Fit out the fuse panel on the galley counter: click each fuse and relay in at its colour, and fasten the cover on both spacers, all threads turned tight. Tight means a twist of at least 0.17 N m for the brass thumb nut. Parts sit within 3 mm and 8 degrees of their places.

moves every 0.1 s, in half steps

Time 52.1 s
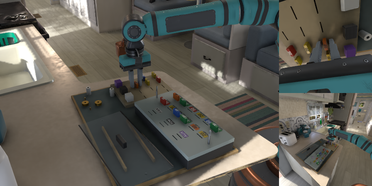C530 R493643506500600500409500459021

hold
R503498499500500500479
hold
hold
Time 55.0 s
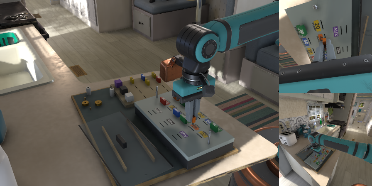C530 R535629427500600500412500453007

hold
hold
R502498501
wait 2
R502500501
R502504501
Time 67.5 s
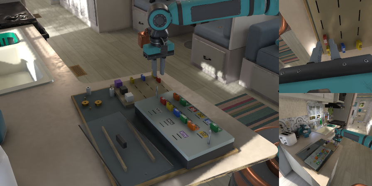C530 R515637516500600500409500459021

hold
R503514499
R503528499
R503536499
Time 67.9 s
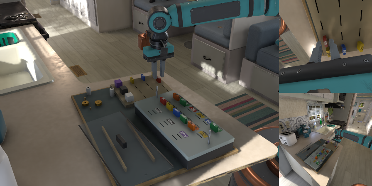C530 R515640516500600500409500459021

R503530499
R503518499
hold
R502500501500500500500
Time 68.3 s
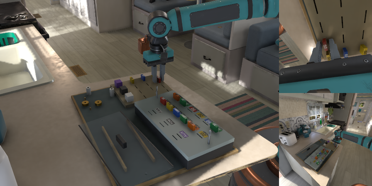C530 R515643516500600500409500459021

R502496501500500500479
hold
hold
hold
R504492500
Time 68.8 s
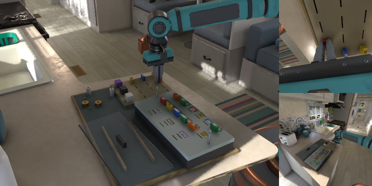C530 R515643516500600500409500459007

R504470500
R504444495
R512428473
R521428444500498500500
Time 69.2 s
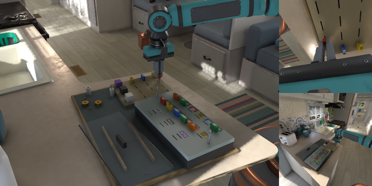C530 R515638515500600500409500459007

R533444412
R539460393500496500500
R545472382498496499500
R545474378498496499500
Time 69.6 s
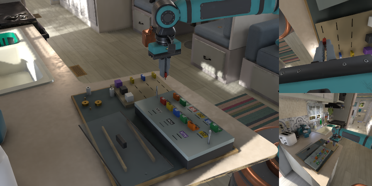C530 R521629499500600501409500458007

R546476378498496499500
R545476377500496500500
R545478378500496500500
R544476377498496499500
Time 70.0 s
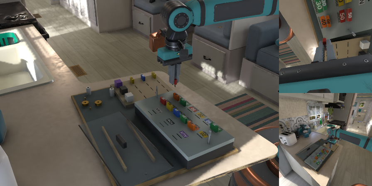C530 R528625478500600501410500456007

R545476377497496501500
R544480381497496501500
R541498393498496499500
R535520410498496499500
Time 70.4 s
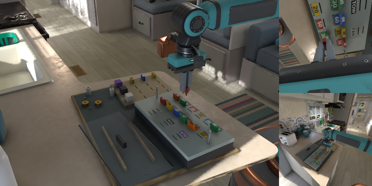C530 R535623458500600500411500454007

R523540442
R513548471
R505538491
R503520499
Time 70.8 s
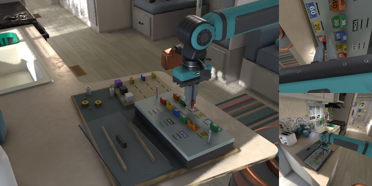C530 R538630451500600500412500453007

hold
hold
hold
R502504501
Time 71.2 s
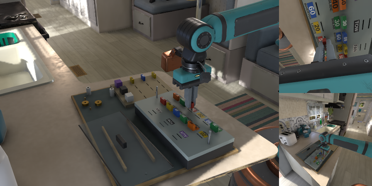C530 R538631451500600500412500453007

R502514501
R502522501
R503526499
R503528499
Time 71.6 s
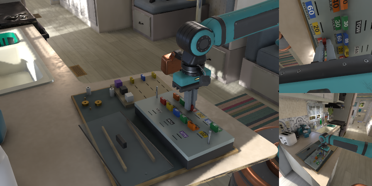C530 R537634451500600500412500453007

R503530499
R503528499
hold
R502506501
R502494501
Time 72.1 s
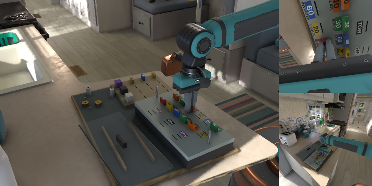C530 R537635451500600500412499453007

R502492501
hold
hold
hold
R503492499500500500514
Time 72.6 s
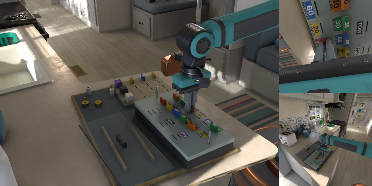C530 R537635451500600500412500452007

hold
hold
hold
R502482501
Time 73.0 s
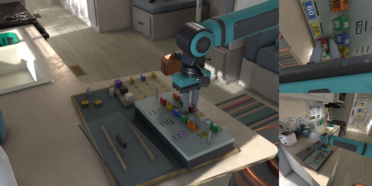C530 R537634451501600500412500452021

R501450503
R491422518
R475406539499502502500
R453422566
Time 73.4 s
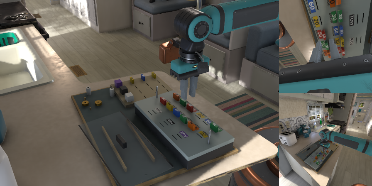C530 R535622454500600500412500453021

R436456590500504500500
R424490605
R419512611502504501500
R417520612502504501500
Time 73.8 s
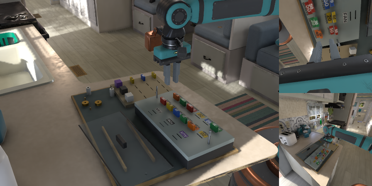C530 R522620471500600500411500455021

R417522613
R418522613500504500500
R419522614
R419524614502504501500
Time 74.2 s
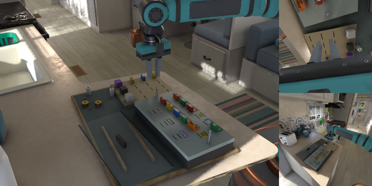C530 R508624490501600499410500456021

R419524612502504501500
R420528610
R421534606501504503500
R433542592
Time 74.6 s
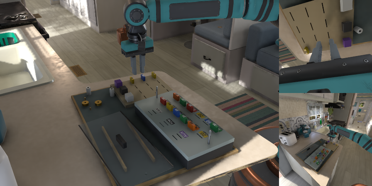C530 R494630508500600500409500458021

R451548568
R473542540
R489526519
R499510506
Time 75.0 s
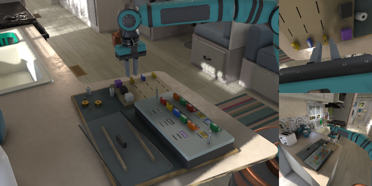C530 R489636515500600500409500459021

hold
hold
hold
R503514499
R501528498
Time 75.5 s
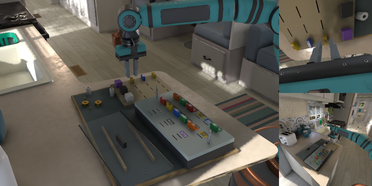C530 R489637515500600500409500459021

R501536498
R501530498
R504518500
hold
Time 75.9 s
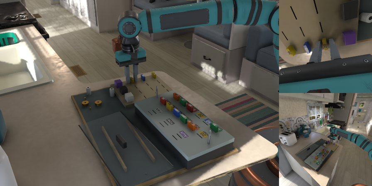C530 R489643515500600500409500459021

hold
R502496501500500500479
hold
hold
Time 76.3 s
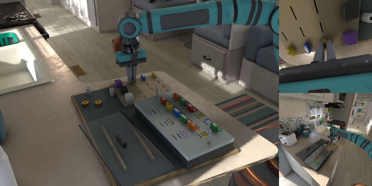C530 R489643515500600500409500459008

R503498499
R503492499
R503466499
R507438494
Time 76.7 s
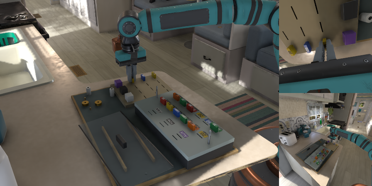C530 R489641515500600500409500459007

R528428467
R553438432
R574456404500498500500
R583466390
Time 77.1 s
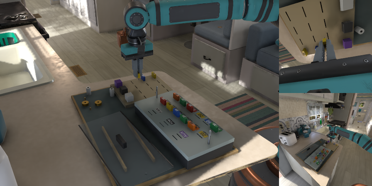C530 R497631504500600500409500458007

R586474388498496499500
R585476387498496499500
R587478388
R586478388500496500500
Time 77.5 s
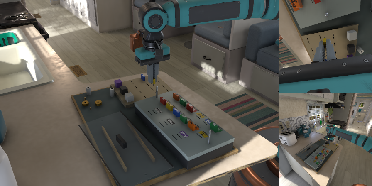C530 R510628485500600500410500457007

R587478387
R586478386500496500500
R587478387498496499500
R585478386
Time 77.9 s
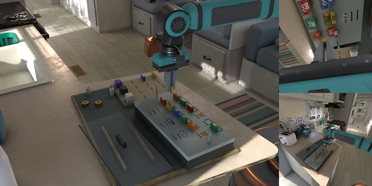C530 R523625468500600501411500455007

R586478387498496499500
R586480389
R581494395
R570512408498498499500
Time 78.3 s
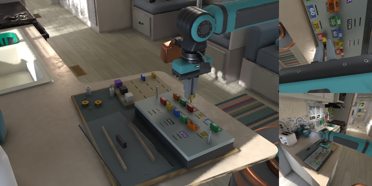C530 R538623448500600500412500453007

R548536439
R526552468
R509542491
hold
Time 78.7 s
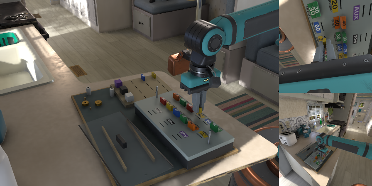C530 R542630442500600500412500453007

R502506501
hold
R502498501
hold
R502500501
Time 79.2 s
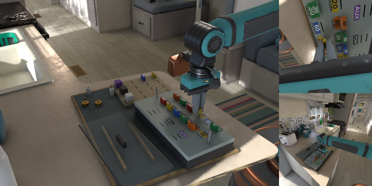C530 R542631442500600500412500453007

R502510501
R502518501
R502524501
R503526499
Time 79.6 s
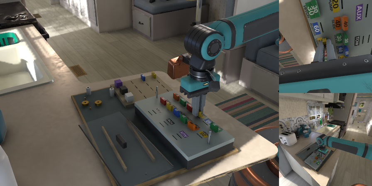C530 R542633442500600500412500453007

R503530499
R503530499
hold
R502514501
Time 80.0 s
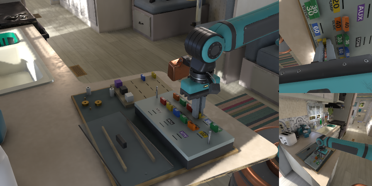C530 R542635442500600500412499453007

R502500501
R502494501
R502492501
hold
hold
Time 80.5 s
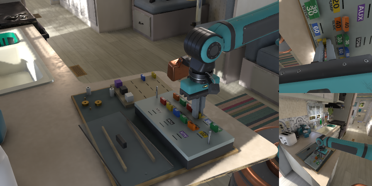C530 R542635442500600500412500453007

R502492501500500500514
hold
hold
R503498499
R503494499
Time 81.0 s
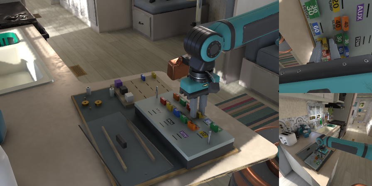C530 R542634442501600500412500453021

R502466501
R497438510
R481432540
R462448575499502502500
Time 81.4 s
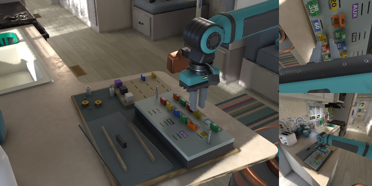C530 R541627444500600500412500453021

R446478605
R438502621500504500500
R436516627
R433520628502504501500
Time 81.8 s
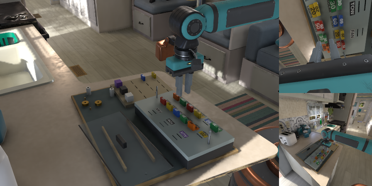C530 R531625462501600499411500454021

R434522628
R435520628502504501500
R434520626
R435520626502504501500
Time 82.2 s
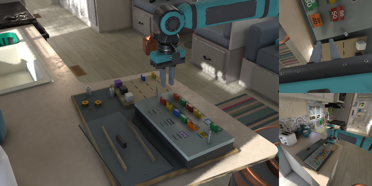C530 R521629481501600500410500456021

R434522626
R435522629502504501500
R435522626
R435520622502504501500
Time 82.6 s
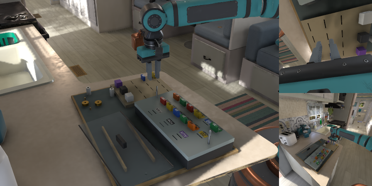C530 R508633504501600500409501458021

R445518604
R458516582
R477510551499502502500
hold
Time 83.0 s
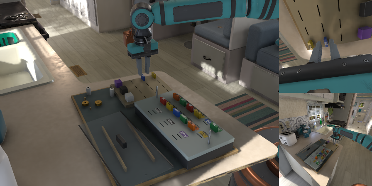C530 R501636518501600500409501459021

hold
R503496499502500501500
hold
hold
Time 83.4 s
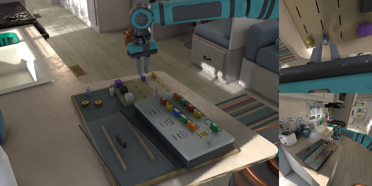C530 R500637520500600500409500459021

hold
R503514499
R503528499
R503536499
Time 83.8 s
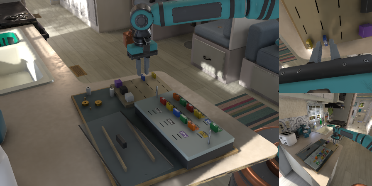C530 R500639520500600500409500459021

R502530501
R504518502
hold
hold
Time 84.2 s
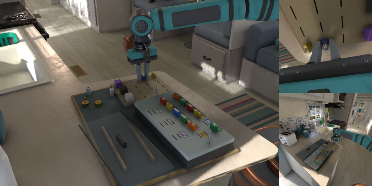C530 R500643520500600500409500459021

R503496499500500500479
hold
hold
hold
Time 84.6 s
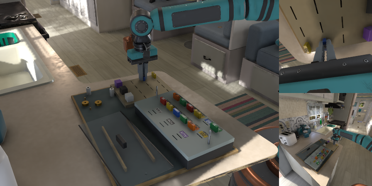C530 R500643520500600500409500459007

R502492501
R503466499
R505438494
R520420470
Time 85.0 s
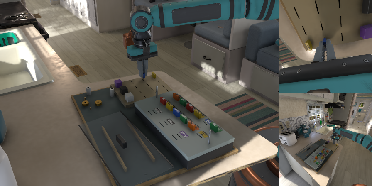C530 R500639520500600500409500459007

R536420439499498502500
R553440410
R562460392500496500500
R567476381
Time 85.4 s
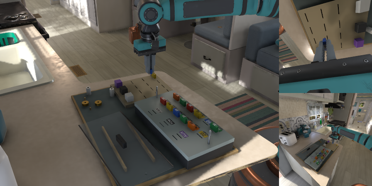C530 R508628505500600501409500458007

R568480380
R570482378498498499500
R569480380498496499500
R569482377
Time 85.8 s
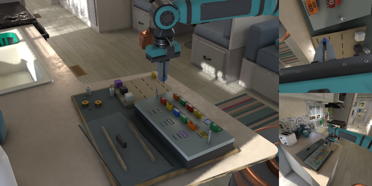C530 R519626485500600501410500456007

R569482378498496499500
R568482378
R569482378
R569482378500498500500
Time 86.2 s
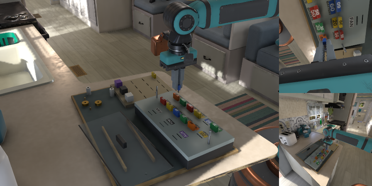C530 R530623464500600500411500455007

R570482378500496500500
R569482380
R567486381497496501500
R562506388
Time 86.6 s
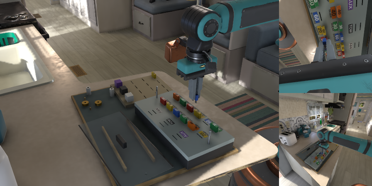C530 R541621444500600501411500453007

R555530403
R537552434498498499500
R520558466
R507544490
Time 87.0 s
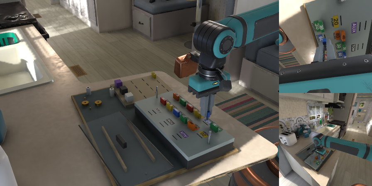C530 R547629433500600500412500453007

hold
hold
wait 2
R502506501
R502514501
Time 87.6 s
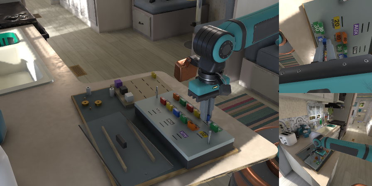C530 R547631433500600500412500452007

R504522502
R504526502
R503528499
R503532499
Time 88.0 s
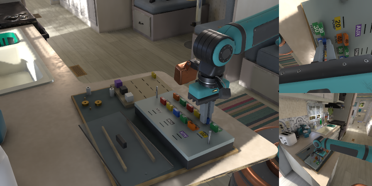C530 R547634434500600499412499452007

R503530499
R502522501
R502508501
R502496501
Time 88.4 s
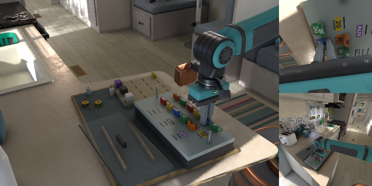C530 R547635433500600500412500452007

R502492501
hold
hold
hold
R502492501500500500514
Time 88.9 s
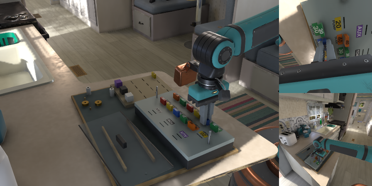C530 R547635433500600500412500452007

hold
hold
hold
R502482501
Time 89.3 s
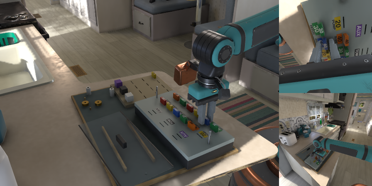C530 R547634434500600500412500452021

R501452503
R494434524
R480436558500502500500
R468460594
